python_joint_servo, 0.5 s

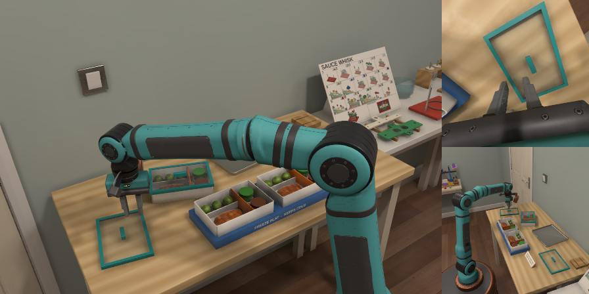R joints -35 7 96 0 78 61, 602 380 88, 1 -1 -100, 44 90 0, 28. Base. Camera -297 609 812, 74 -43 -51, -52 -85 -4
arm.servo_j([-0.616, 0.114, 1.669, -0.008, 1.355, 1.070])
arm.gripper.move(0.028)
base.move(0.000, 0.000, 0.000)

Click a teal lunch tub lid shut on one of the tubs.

arm.servo_j([-0.655, 0.170, 1.646, -0.003, 1.314, 0.880])
